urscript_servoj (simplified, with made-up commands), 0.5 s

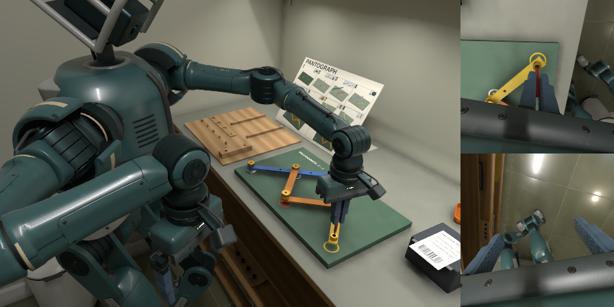R joints 127 81 -114 132 -77 95 -106, 311 -313 231, -1 0 -100, -38 -92 0, 110. L joints 88 -1 -97 50 94 -83 -11, 566 -14 118, 0 -1 -100, -88 -48 0, 6. Torso joints 399. Base. Camera 466 -663 676, -20 83 -52, 97 22 -3
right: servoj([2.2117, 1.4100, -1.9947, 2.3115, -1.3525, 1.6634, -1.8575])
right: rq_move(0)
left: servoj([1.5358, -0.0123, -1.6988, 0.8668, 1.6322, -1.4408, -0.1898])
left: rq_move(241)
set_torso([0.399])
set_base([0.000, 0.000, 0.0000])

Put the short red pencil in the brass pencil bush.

left: servoj([1.5131, -0.0176, -1.7036, 0.8536, 1.6185, -1.4227, -0.1947])
left: rq_move(255)
set_base([0.000, 0.000, 0.0001])
